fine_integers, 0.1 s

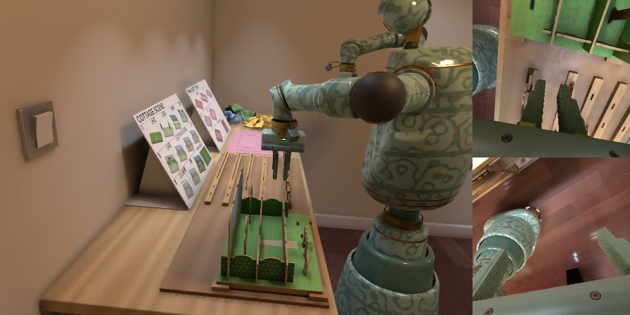R 283 -384 231, -1 0 -100, 0 -100 0, 110. L 356 359 120, -1 1 -100, 96 29 0, 17. Base. Camera 143 1210 461, 35 -88 -32, -92 -39 3
28341,-38414,23136,31387,-61,-142,11000,35622,35890,11985,-18711,-25115,-37,1661,0,0,0

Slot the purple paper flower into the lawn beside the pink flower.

28344,-38428,23122,31402,-64,-144,11000,38661,31404,11647,-18770,-25209,-14,1661,5,-13,-1
